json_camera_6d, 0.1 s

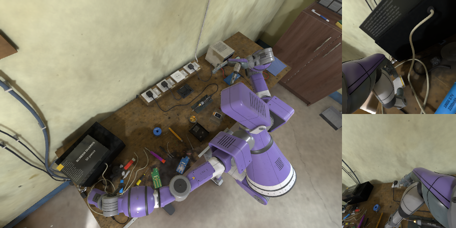R 281 -203 843, -60 78 16, -70 -62 35, 96, tips 15 -12 123, 21 106 124, 4 106 125, -13 107 122. L -363 431 823, -12 52 84, 95 31 -5, 17, tips 17 -24 107, 17 -68 108, 6 -44 63, -10 -43 56. Camera 1618, 7 -44 -90
{"right": {"position": [0.281, -0.203, 0.843], "rotation": [-0.372, -0.101, -0.923, -0.705, -0.616, 0.351], "gripper": 0.096, "thumb": [0.015, -0.012, 0.123], "index": [0.021, 0.106, 0.124], "middle": [0.004, 0.106, 0.125], "ring": [-0.013, 0.107, 0.122]}, "left": {"position": [-0.363, 0.431, 0.823], "rotation": [0.288, -0.796, 0.532, 0.949, 0.309, -0.052], "gripper": 0.017, "thumb": [0.017, -0.024, 0.107], "index": [0.017, -0.068, 0.108], "middle": [0.006, -0.044, 0.063], "ring": [-0.010, -0.043, 0.056]}}

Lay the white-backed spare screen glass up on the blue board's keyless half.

{"right": {"position": [0.281, -0.203, 0.843], "rotation": [-0.372, -0.100, -0.923, -0.705, -0.617, 0.351], "gripper": 0.096, "thumb": [0.015, -0.012, 0.123], "index": [0.021, 0.106, 0.124], "middle": [0.004, 0.106, 0.125], "ring": [-0.013, 0.107, 0.122]}, "left": {"position": [-0.356, 0.421, 0.808], "rotation": [0.291, -0.782, 0.551, 0.943, 0.331, -0.027], "gripper": 0.002, "thumb": [0.016, -0.028, 0.105], "index": [0.018, -0.062, 0.106], "middle": [0.006, -0.045, 0.063], "ring": [-0.010, -0.043, 0.056]}}
